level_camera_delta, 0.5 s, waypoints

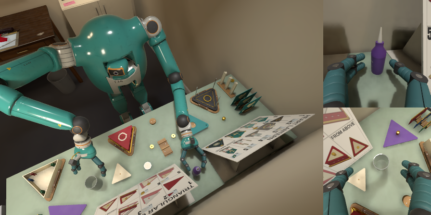R -351 740 139, -4 83 -56, -99 5 15, 111, tips 0 -64 145, 12 64 147, -12 63 147. L 130 838 178, 21 22 -95, -98 -1 -22, 56, tips 0 37 146, 12 -35 147, -12 -36 147. Base. Camera 886, -4 85 53, 100 5 0

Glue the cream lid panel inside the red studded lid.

R520520500509556482492t500504500i500496499m500496501 L500460570499500499501t500500500i500500500m500500500 B500500500
